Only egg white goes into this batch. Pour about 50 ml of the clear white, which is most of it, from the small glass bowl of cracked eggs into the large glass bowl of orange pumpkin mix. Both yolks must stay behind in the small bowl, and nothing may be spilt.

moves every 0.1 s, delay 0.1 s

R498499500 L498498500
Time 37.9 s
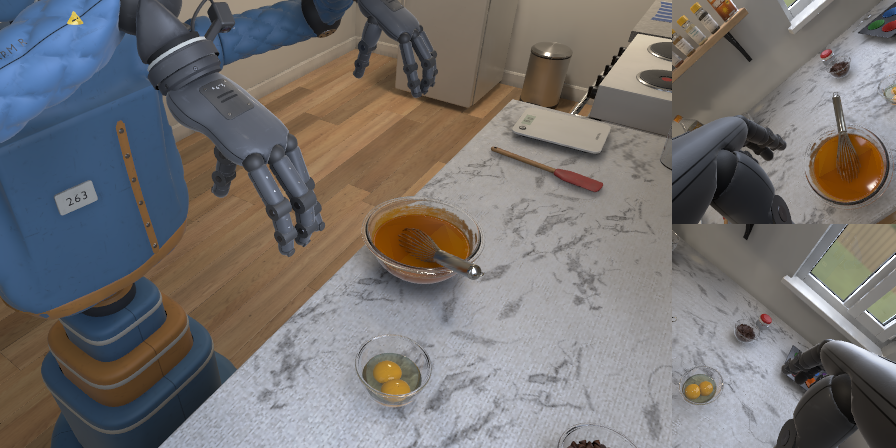C537 R480578364500600500583500444096t517487622i529606624m506607625r482607621e395561344 L519586466500600500417500556096t517513622i529394623m506393625r482393621e486582544

Lt500501499i500498499
Lt500508497i501491496m500495498r500498499
Lt500515492i502484491m500490494r499492495
Lt500519488i502479485m500481487r498485490
Lt500517488i502483487m500481486r498483488
Lt500510492
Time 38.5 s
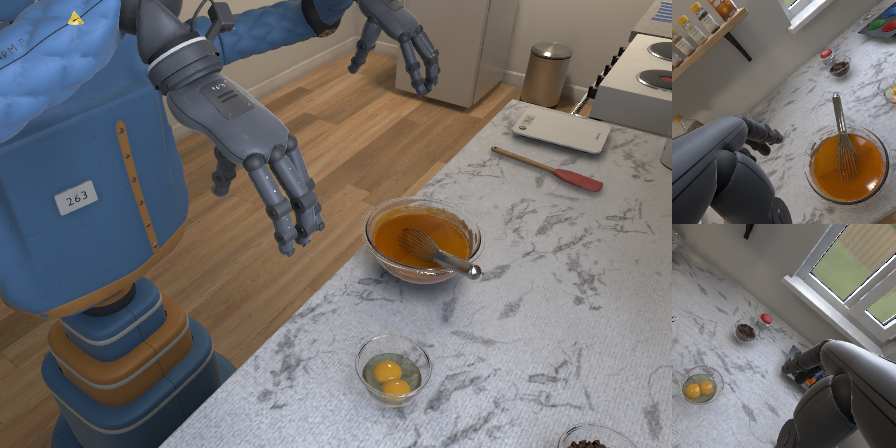C537 R480578364500600500583500444096t517487622i529606624m506607625r482607621e395561344 L519586467500600500417500556096t517530613i531377614m506379616r481382614e486582544

Lt500505495i501495494m500493494r499492494
Lr499494495
Lt500501499i500501501m500501501r500498498
L498504491t500499501i500502502m500501501
L497511476t500496503i500504503m500502501
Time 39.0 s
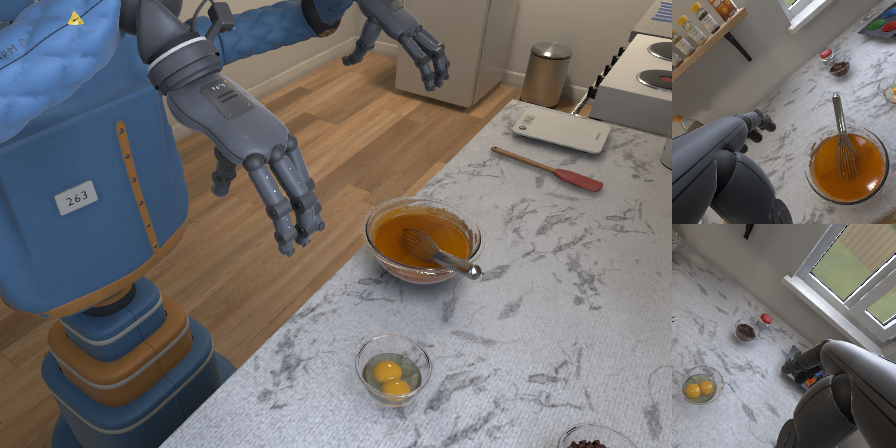C537 R480578364500600500583500444096t517487622i529606624m506607625r482607621e395561344 L519586466500600500417500556096t517537606i532371607m506370608r480371605e487582543

L497517464499500500500t500498501i500502501
L496520457496499502500i500500499m500501501
L495521455493498504500i500499499
L495521455490497504500
L495521456488496505500
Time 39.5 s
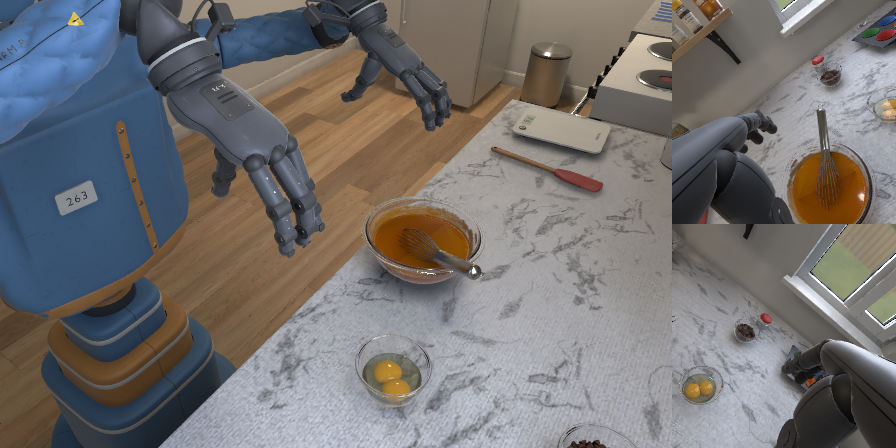C537 R480578364500600500583500444096t517487622i529606624m506607625r482607621e395561344 L518597445496600493416500554096t517534608i532373608m506371610r480371606e493587530

L494522456487496506500
L493522456486496507500e505516479
L493522456485495507500e503517481
L493522456485495507500
L493523456484495508500
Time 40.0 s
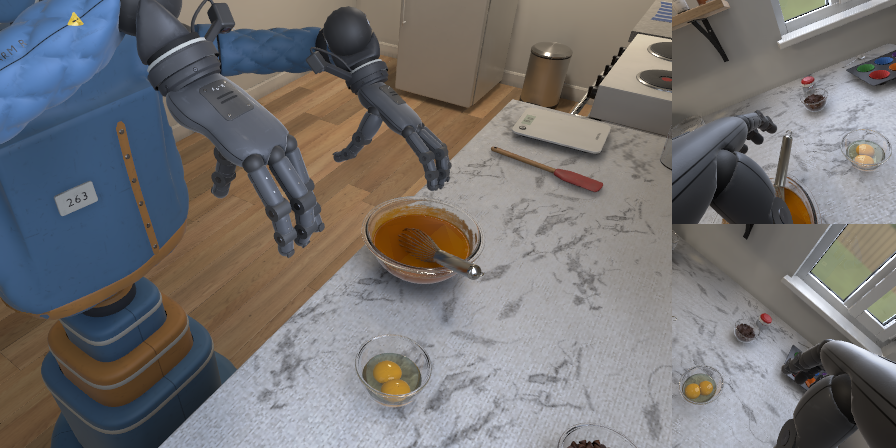C537 R480577364500600500583500444096t517487622i529606624m506607625r482607621e395560344 L516610419485593467411503546096t517534608i532373608m506371610r480371606e495596519

L495525457484495508500
L498525458485495507500
L500526458486496507500
L502528459486496506500
L504529460487496505500e493526474
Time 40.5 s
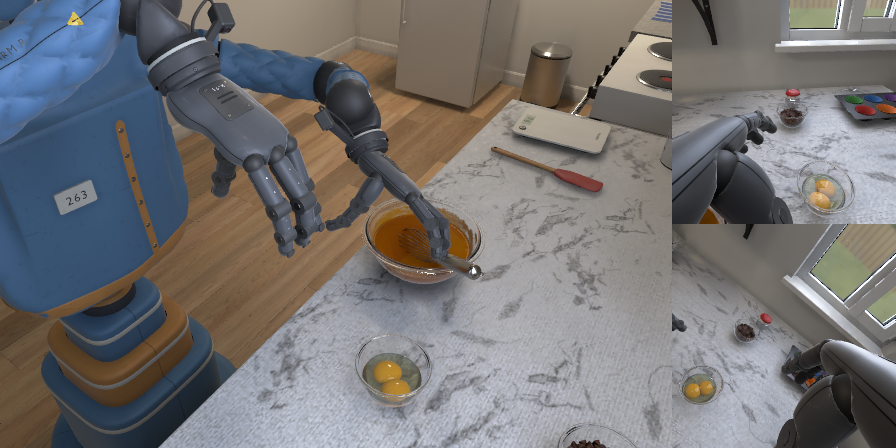C537 R480578364500600500583500444096t517487622i529606624m506607625r482607621e395561344 L515622397477579443408501539096t517534608i532373608m506371610r480371606e494608509

L506530461489496505500
L505527466491497504500
L503522475494498503500
L502513486497498501500
hold
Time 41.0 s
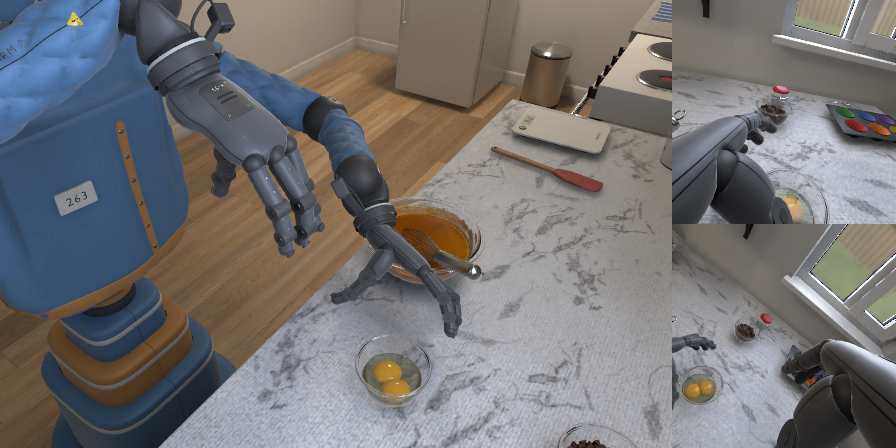C537 R480578364500600500583500444096t517487622i529606624m506607625r482607621e395561344 L518638376474565428406499534096t517534608i532373608m506371610r480371606e490621494

hold
hold
L499499501
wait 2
L498497501
hold
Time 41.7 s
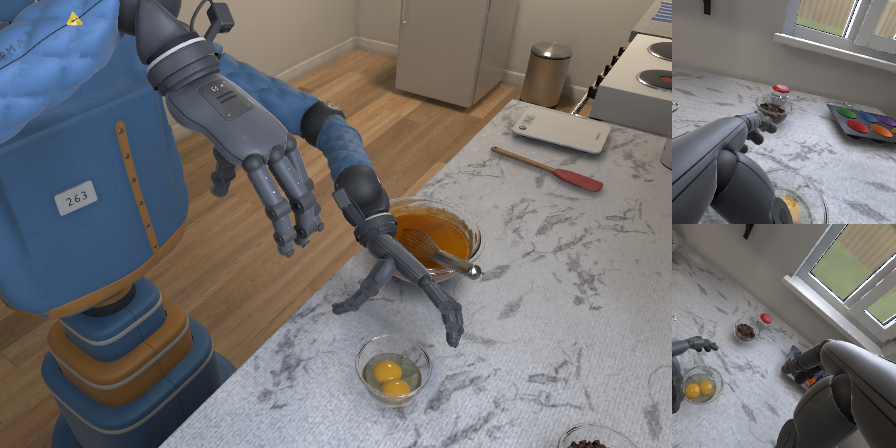C537 R480578364500600500583500444096t517487622i529606624m506607625r482607621e395561344 L518639375475565428405500533096t517534608i532373608m506371610r480371606e489621494

hold
hold
L499505499
L499513497
L498519495
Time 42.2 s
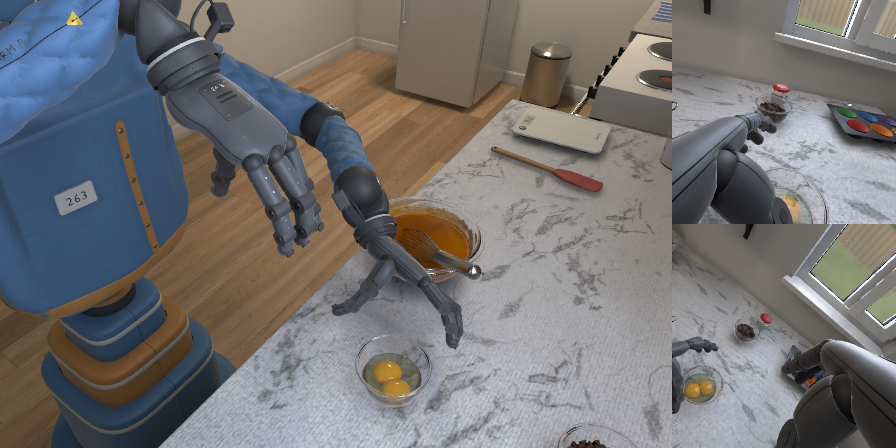C537 R480578364500600500583500444096t517487622i529606624m506607625r482607621e395561344 L518641375475565428405500533096t517534608i532373608m506371610r480371606e489622494

L497520494499500500500
L496521494
L497520494e495506492
L497515495
L497509496
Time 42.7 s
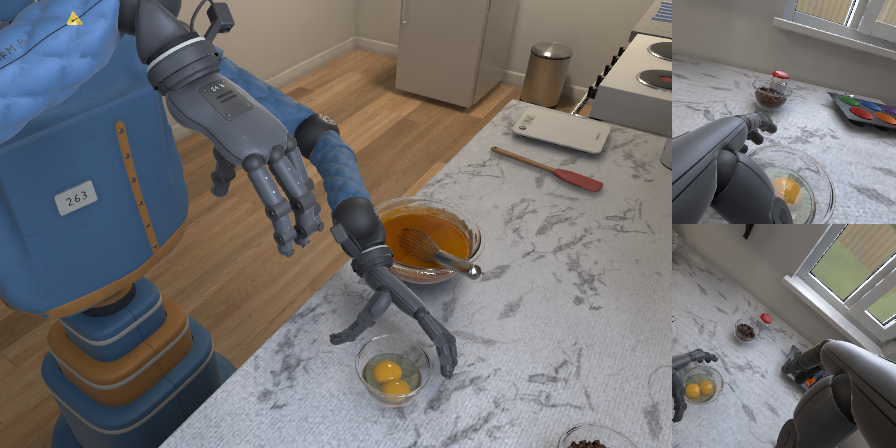C537 R480578364500600500583500444096t517487622i529606624m506607625r482607621e395561344 L517653371475564427406500533096t517534608i532373608m506371610r480371606e486627491

L498505499
hold
hold
hold
Lt500497502i500502502m500503503r500502502
Lt500496505i500504503m500505504r500504504
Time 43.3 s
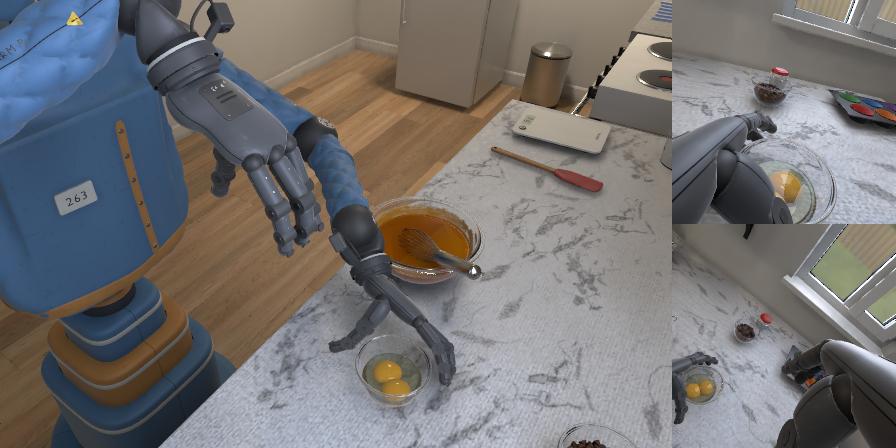C537 R480578364500600500583500444096t517487622i529606624m506607625r482607621e395561344 L517654371475564427405500533096t517534608i532373608m506371610r480371606e485628490

Lt500496505i500504503m500506504r500505504
Lt500495505i500504503m500506504r501505504
Lt500495504i500503503m500505504r501505504
Li500503503m500504504r500505504
Lt500497501i500503503m500505503r501505504
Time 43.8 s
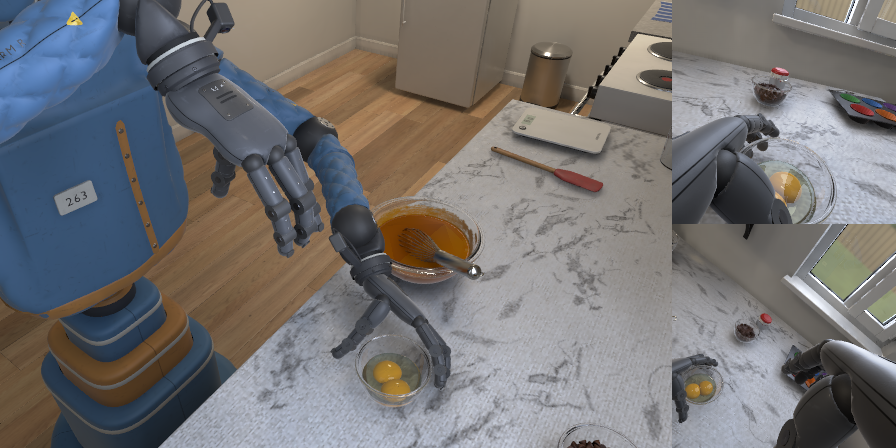C537 R480578364500600500583500444096t517487622i529606624m506607625r482607621e395561344 L517654371475564427405500533096t517527615i531378613m506380616r481379612e485628490

Li499505503m500505503r501505504
Li499505503m500506503r501505503
Lt500499500i499505503m500504503r501506503
Lt500497501i500503503m500504503r501506503
Lt500496502i500501501m500504503
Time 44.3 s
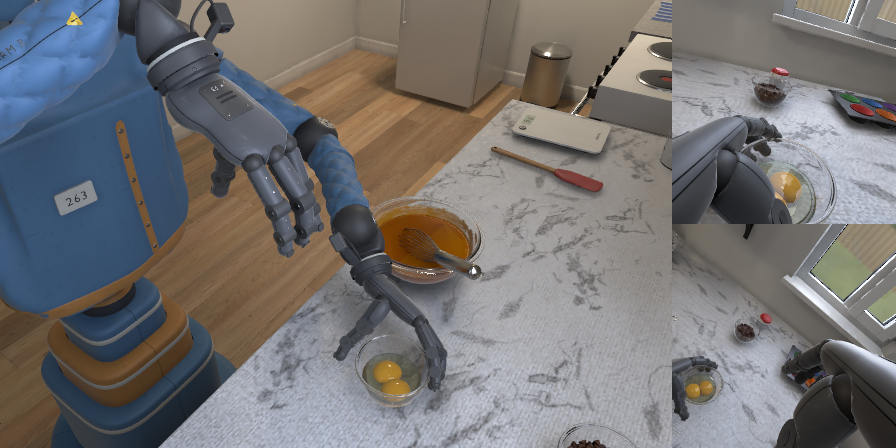C537 R480578364500600500583500444096t517487622i529606624m506607625r482607621e395561344 L517654371475564427405500533096t517523617i530384618m506387622r481388618e485628490

Li500498499m500505503r500504502
Lm500506502r500504502
Lm500506501
Lt500498501m500505500r500503501
Lt500494503m500501500r500505501
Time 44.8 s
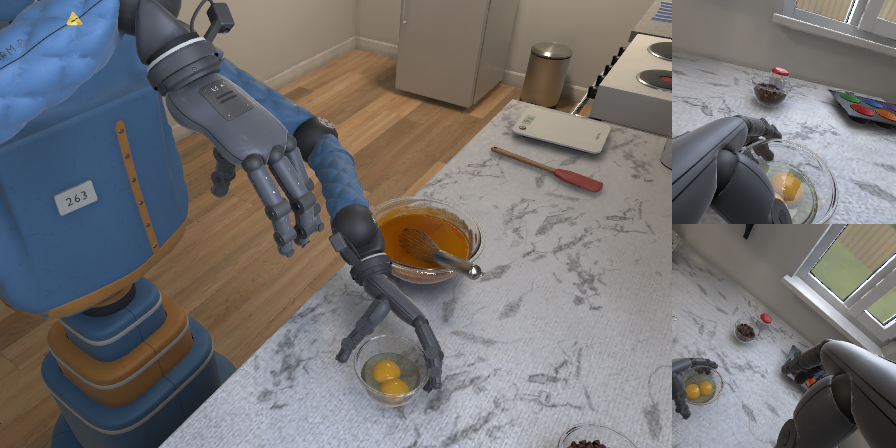C537 R480578364500600500583500444096t517487622i529606624m506607625r482607621e395561344 L517654371475564427405500533096t517519619i530382617m506395624r482393621e485628490

Lm500499500r501506500
Lt499494502r501506500
Lt500498500i500502501m500501500r500498500
Lt500491503i500506503m500505501
Lt500483504i499511504m500508501
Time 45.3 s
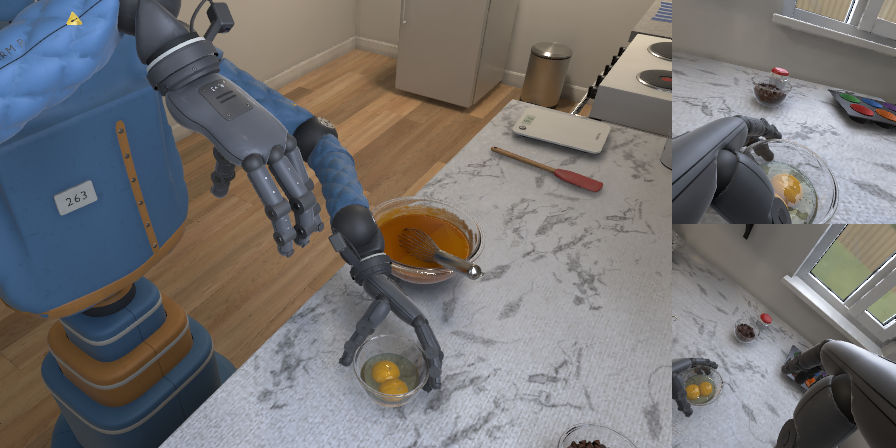C537 R480578364500600500583500444096t517487622i529606624m506607625r482607621e395561344 L517654371475564427405500533096t517513621i530383617m506394624r482397621e485628490

Lt500477504i499512504m500509501
hold
Li500510504m500511501
Lt501485502i500511504m500512501
Li500511504
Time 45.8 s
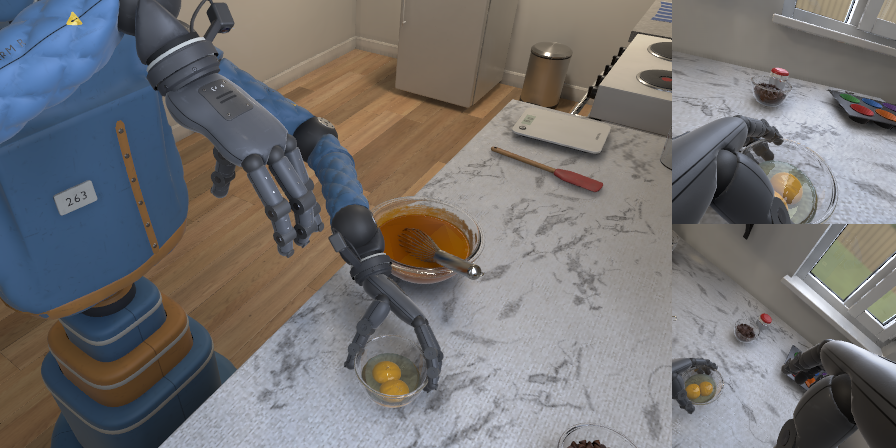C537 R480578364500600500583500444096t517487622i529606624m506607625r482607621e395561344 L517654371475564427405500533096t517505624i530387619m506395625r482395621e485628490

hold
hold
hold
hold
hold
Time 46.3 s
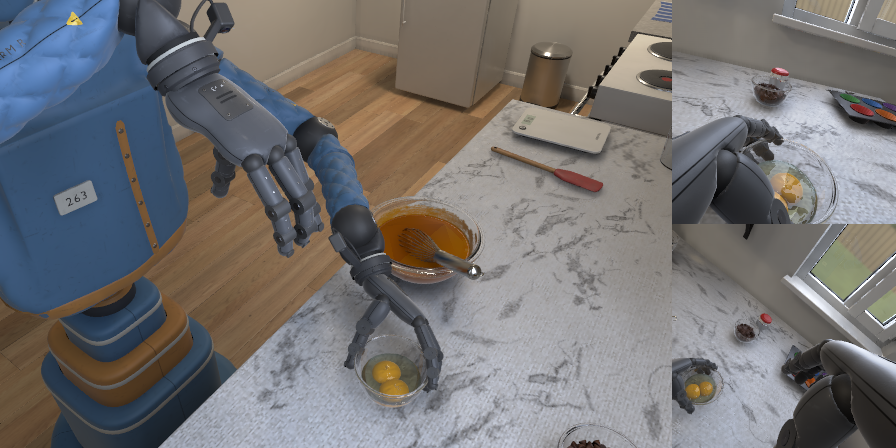C537 R480578364500600500583500444096t517487622i529606624m506607625r482607621e395561344 L517654371475564427405500533096t517505623i530387619m506395625r482395621e485628490

hold
hold
hold
hold
hold
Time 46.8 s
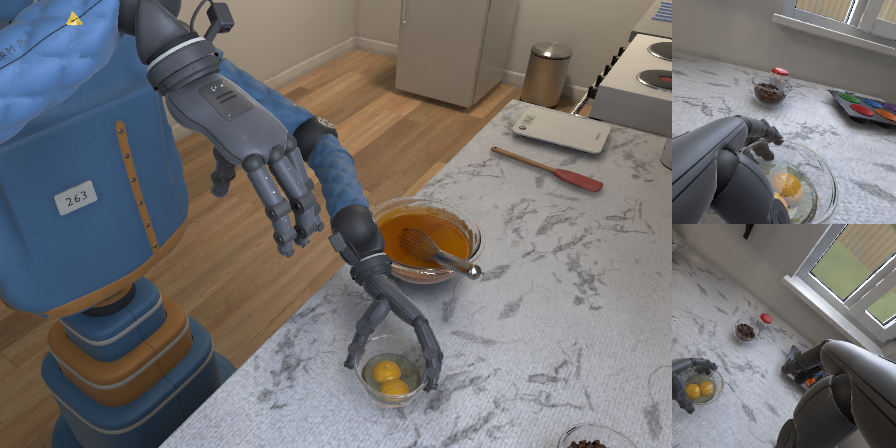C537 R480578364500600500583500444096t517487622i529606624m506607625r482607621e395561344 L517654371475564427405500533096t517505623i530387619m506395625r482395621e485628490

hold
hold
hold
hold
hold
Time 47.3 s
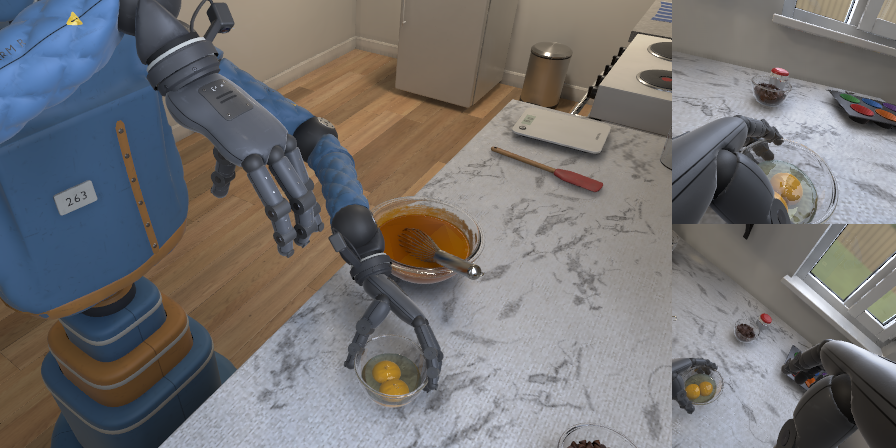C537 R480578364500600500583500444096t517487622i529606624m506607625r482607621e395561344 L517654371475564427405500533096t517505623i530387619m506395625r482395621e485628490

hold
hold
hold
hold
hold
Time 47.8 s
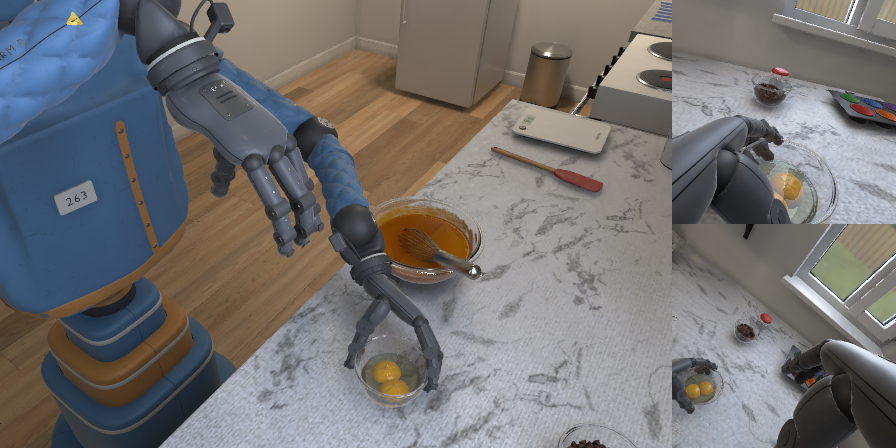C537 R480578364500600500583500444096t517487622i529606624m506607625r482607621e395561344 L517654371475564427405500533096t517505623i530387619m506395625r482395621e485628490

L499491501
L499482503
L500471509
L500466518
L499462528501501500500
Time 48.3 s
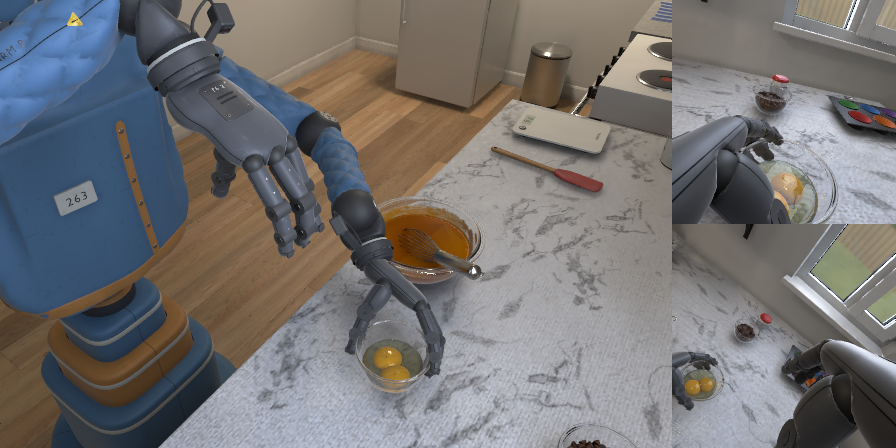C537 R480578364500600500583500444096t517487622i529606624m506607625r482607621e395561344 L517645375475564427405500532096t517505623i530387619m506395625r482395621e488624494

L499461536502501499500t502486503i499511504e512481531
L498463541502501499500e511479535
L498466544503501499500e508479537
L502470547504502498500e505479539
L507475549505502498500e502480539
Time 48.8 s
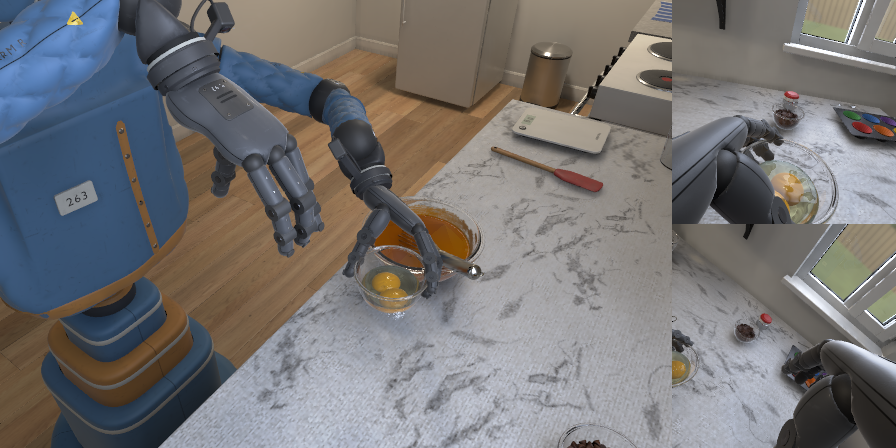C537 R480578364500600500583500444096t517487622i529606624m506607625r482607621e395561344 L517628395475568431406500534096t517508623i530387619m506395625r482395621e492616510

L513482550505502498500e499481539
L518486549505503498500
L522490548505503498500
L525495547505502498500
L528499546505502498500
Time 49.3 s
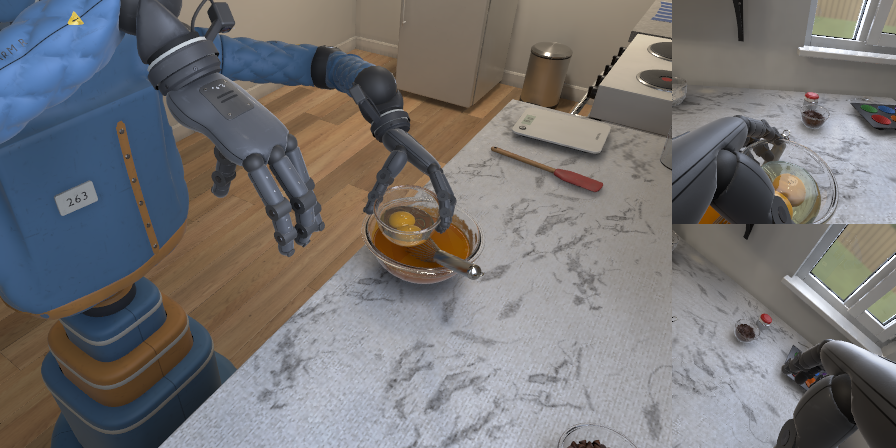C537 R480578364500600500583500444096t517487622i529606624m506607625r482607621e395561344 L527621424475575439407500538096t517507623i530387619m506395625r482395621e489605535

L530501544505502498500
L531503542505501498500
L531505540504501498500
L528506536504501498500
L525506531e498497504
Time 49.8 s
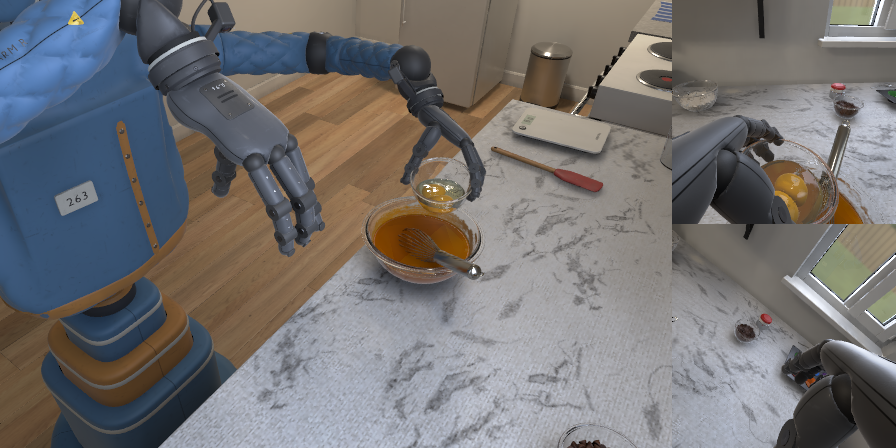C537 R480578364500600500583500444096t517487622i529606624m506607625r482607621e395561344 L543624446476580445408500540096t517507623i530387619m506395625r482395621e486603543

L518504523502500499500e500497501
L512502515
L505501507t500484502i500511503m499512501
hold
hold
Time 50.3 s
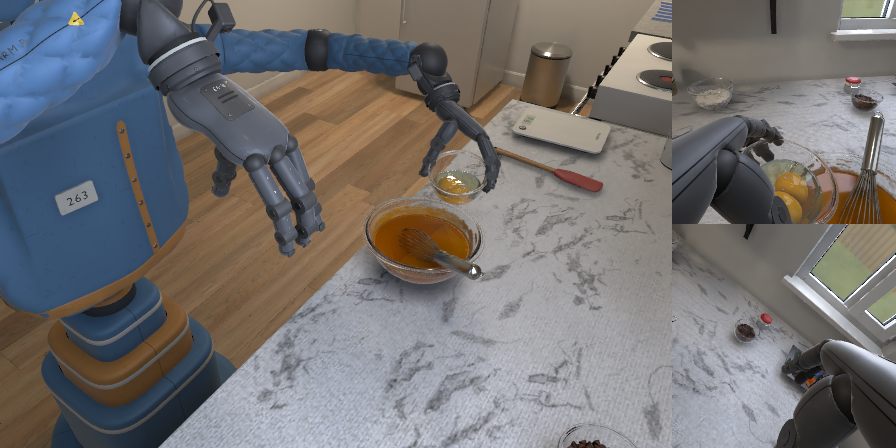C537 R480578364500600500583500444096t517487622i529606624m506607625r482607621e395561344 L550627455476582447409500540096t517506623i530388619m506396625r482395621e485602545

hold
hold
hold
hold
L498497499t501485503i500509504m499511501
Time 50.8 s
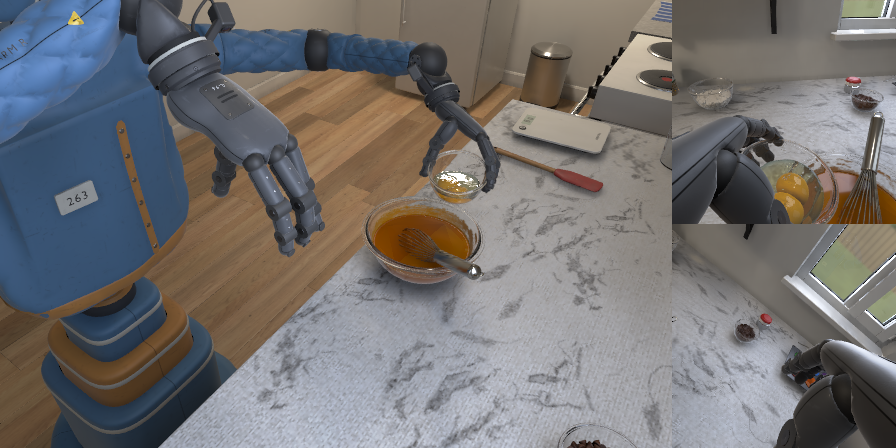C537 R480578364500600500583500444096t517487622i529606624m506607625r482607621e395561344 L550627455477582448408500540096t517506623i530389619m506396625r482395621e485602545

hold
hold
hold
hold
hold
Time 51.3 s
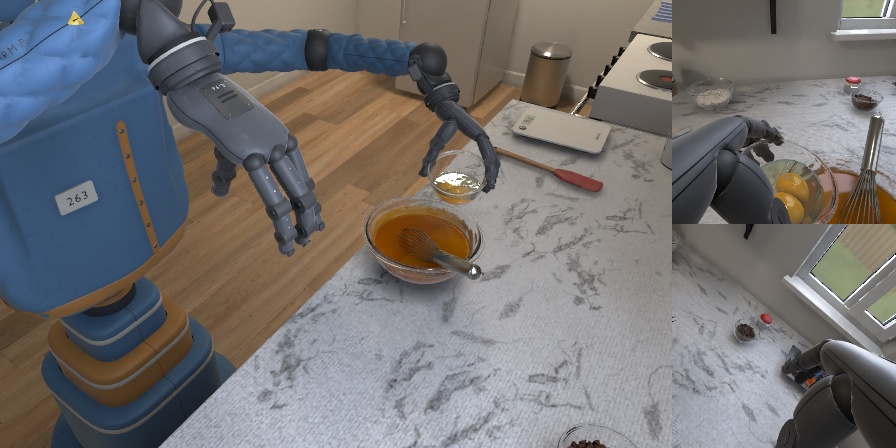C537 R480578364500600500583500444096t517487622i529606624m506607625r482607621e395561344 L550627455477582448408500540096t516507623i530387619m506395625r482395621e485602545

hold
hold
hold
hold
Lt502485502i500511503m499512501
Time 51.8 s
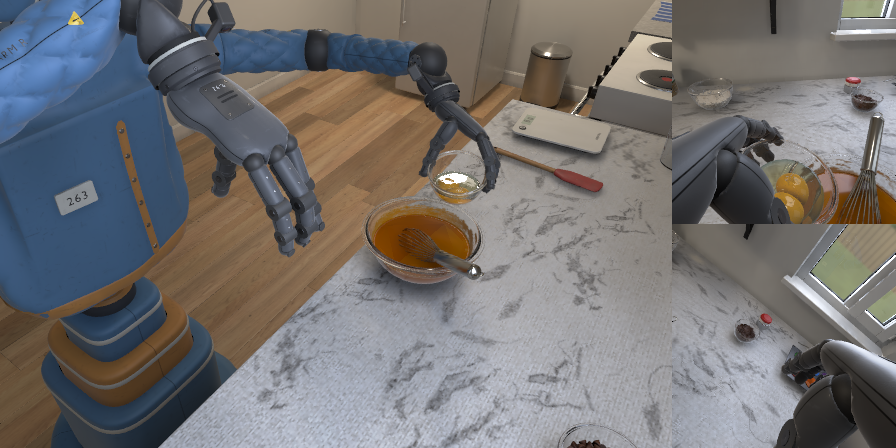C537 R480578364500600500583500444096t517487622i529606624m506607625r482607621e395561344 L550627455477582447408500540096t516507623i530387619m506395625r482395621e485602545

L498497500501501499500
L498496500504501498500
L499495499508500496500
L499495498511500495500i500509503m499511501
L498496498512500495500
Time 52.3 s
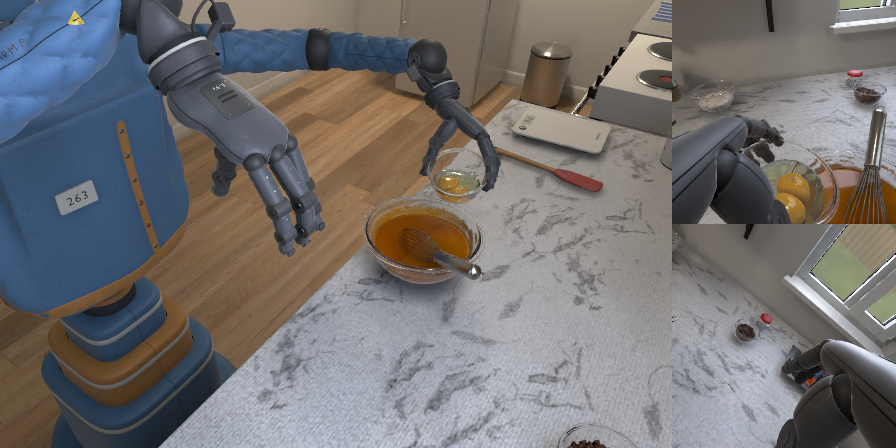C537 R480578364500600500583500444096t517487622i529606624m506607625r482607621e395561344 L551626455480588457409499541096t517506623i530389619m506396625r482395621e486600543

L498497498511500495500
L498497498510500495500
L498498497509500495500
L498498498508500496500i500509503m499511500
L497498498507500497500i500509503m499511500
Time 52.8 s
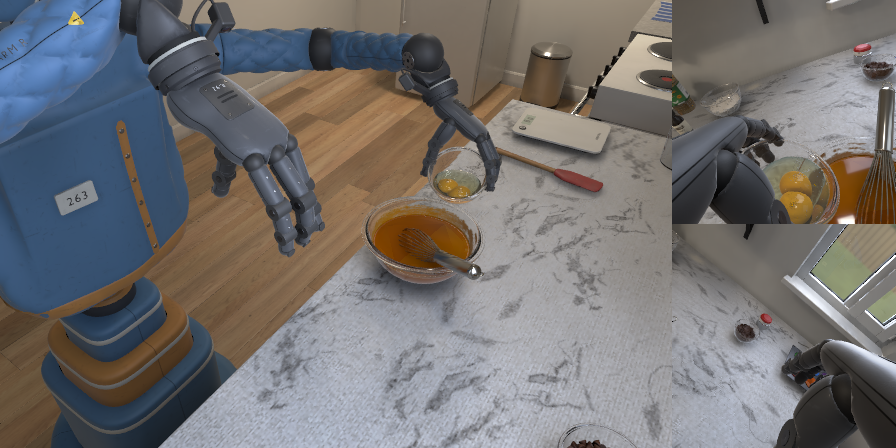C537 R480578364500600500583500444096t517487622i529606624m506607625r482607621e395561344 L551627454488596474409499541096t518506623i530389619m506396625r482395621e489599539

L497497498505500497500i500509503m499511500
L498497498504500497500t500485503i501509503m499511501
L498498499504500498500i501509503m499511501
L498498499504500498500t500485503i501509503m499511501
L497497498504500498500i501509503m499511501
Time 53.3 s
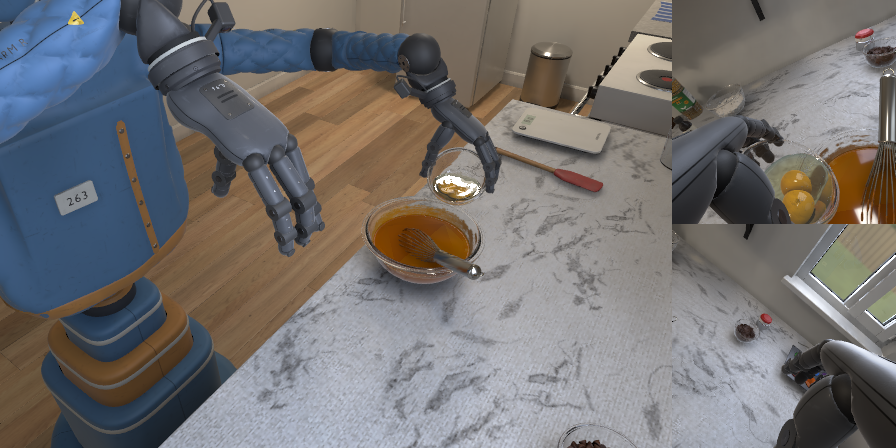C537 R480578364500600500583500444096t517487622i529606624m506607625r482607621e395561344 L550627454492598483409499541096t517507623i530388619m506396625r482395621e490598536

L497497498504500498500i501509503m499511501
L497497498504500498500i501509503m499511500
L498498499504500498500i501509503m499511500
L498498499504500498500i501509503m499511500
L498498498504500498500i501509503m499511501
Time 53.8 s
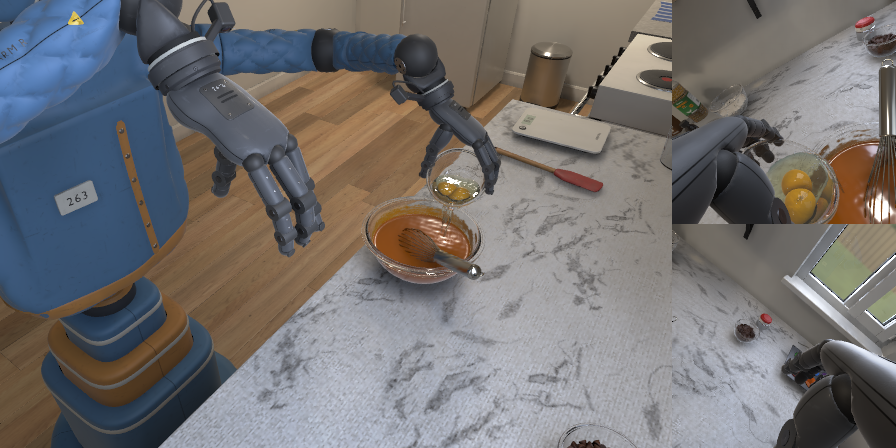C537 R480578364500600500583500444096t517487622i529606624m506607625r482607621e395561344 L550627454495599490408499540096t517507623i530388619m506396625r482395621e491598535

L497497498504500497500i501509503m499511501
L497497498505500497500i501509503m499511501
L497497498505500498500i501509504m499512501
L498498498504500498500i501509504m499512501
L498498498504500498500i501510504m499512501
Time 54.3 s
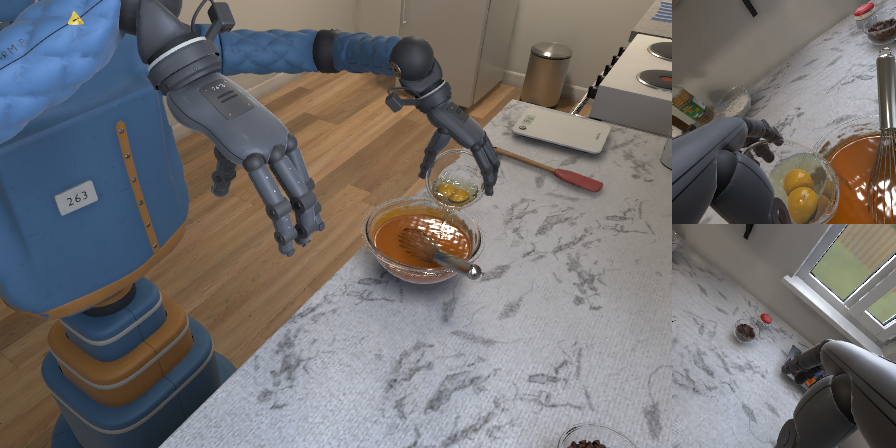C537 R480578364500600500583500444096t517487622i529606624m506607625r482607621e395561344 L550627453499600499408500540096t517507623i530387619m506396625r482395621e492597531

L497497498504500498500t500485502i501511503m499512500
L497497498504500498500i501511503m499512500
L498497498504500498500i501510503m499512501
L498497498504500498500i501509503m499511501
Li501509503m499511501
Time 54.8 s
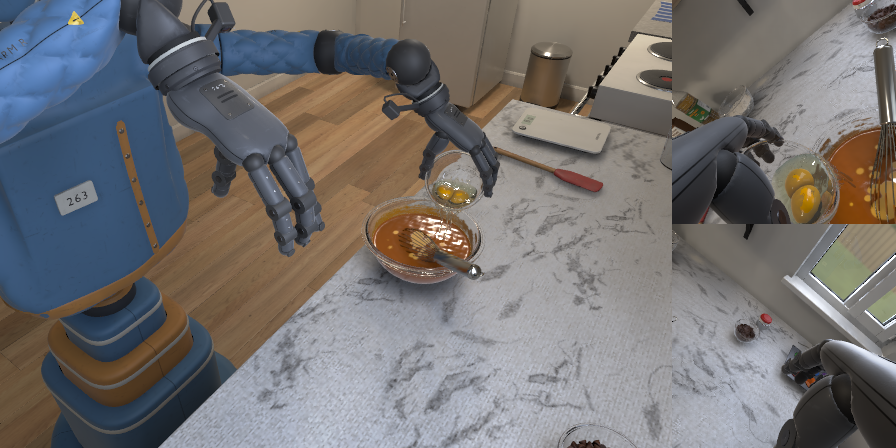C537 R480578364500600500583500444096t517487622i529606624m506607625r482607621e395561344 L550627452502600506408500540096t517506623i530389619m506396625r482395621e493597528

L498497499501501499500i501509503m499511501
Li501509503m499511501
L498498500i501509503m499511501
Li501509503m499511500
Li501509503m499511500
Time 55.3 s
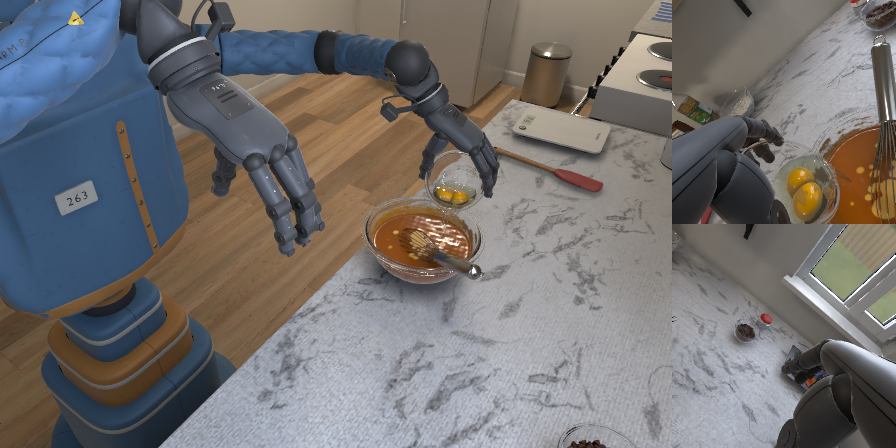C537 R480578364500600500583500444096t517487622i529606624m506607625r482607621e395561344 L549627452503600507409500541096t517506623i530388619m506396626r482395621e493597528

Li501509503m499511500
Li501509503m499511501
Li501509503m499511501
Li501509503m499511501
Li501509503m499511500
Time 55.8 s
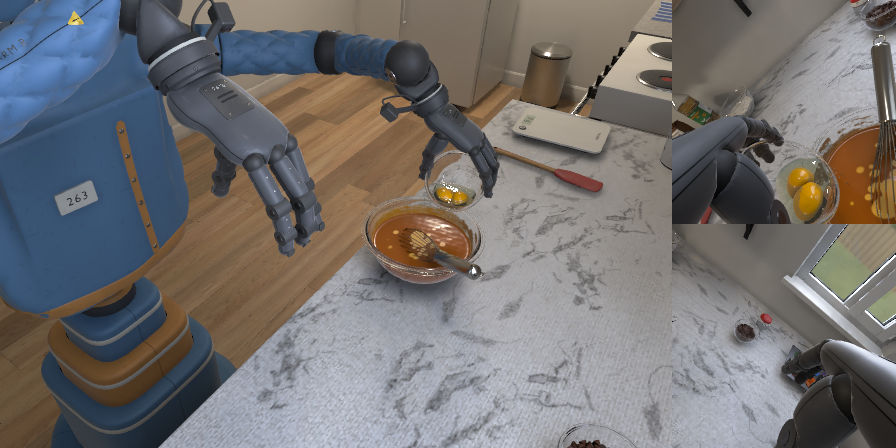C537 R480578364500600500583500444096t517487622i529606624m506607625r482607621e395561344 L549627452503600507409500541096t517506623i530388619m506396625r482395621e493597528

Li501509503m499511500
Li501509503m499511500
Li501509503m499511501
Li501509503m499511501
Li501509503m499511501
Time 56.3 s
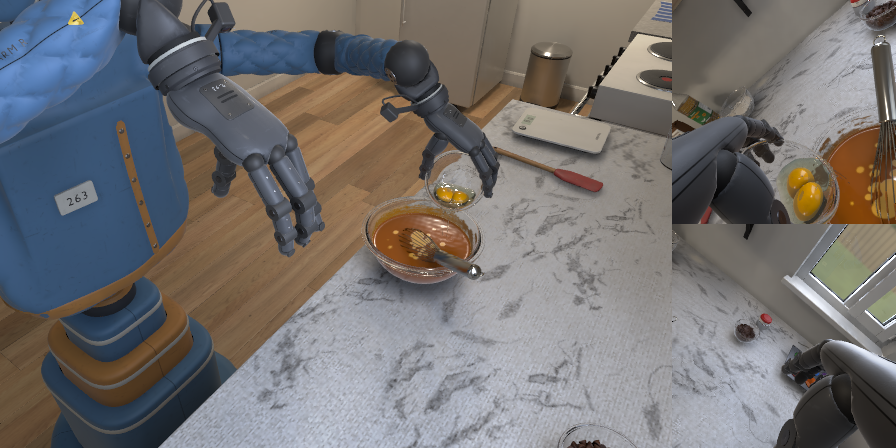C537 R480578364500600500583500444096t517487622i529606624m506607625r482607621e395561344 L549627452503600507409500541096t517506623i530388619m506396625r482395621e493597528

Li501509503m499511501
Li501509503m499511500
Li501509503m498512500
Li501509503m498512500
Li501509503m498511501
